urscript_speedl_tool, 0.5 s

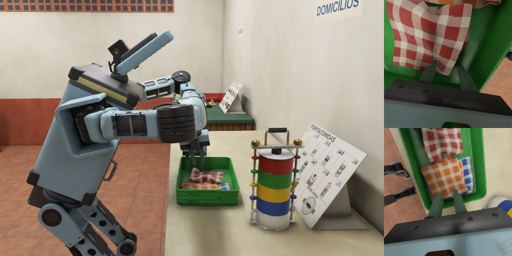R 25 422 1109, 17 96 21, 99 -17 -1, 25. L 12 546 1329, 1 100 0, -100 1 2, 52. Base. Camera 580, 0 25 97, 100 0 0

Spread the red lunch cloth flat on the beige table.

speedl(in_tool([0.000, 0.000, 0.000, 0.00, 0.00, 0.00]), a=5) # right
rq_move(198) # right
speedl(in_tool([-0.001, 0.000, 0.001, 0.00, 0.00, 0.00]), a=5) # left
rq_move(197) # left
set_base([0.000, 0.000, 0.000])
